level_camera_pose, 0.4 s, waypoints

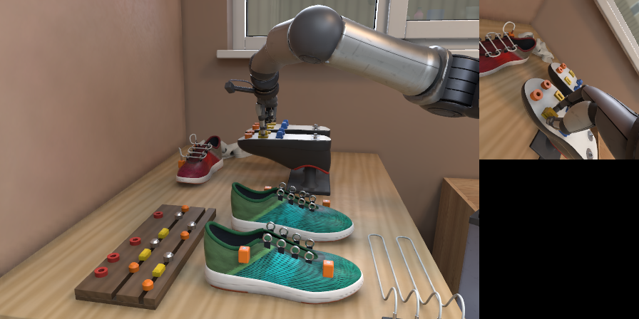R 65 213 1057, 0 100 0, 22 0 98, 4, tips 12 28 105, 13 51 106, 6 38 52, -9 36 47. Base. Camera 382, 0 27 96, 100 0 0
R516553514500600500522500598004t500500500i500500500m500500500r500500500 B500500500

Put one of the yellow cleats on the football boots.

R516553514500600500522500598013t500495500i499507500m500499503r500499503
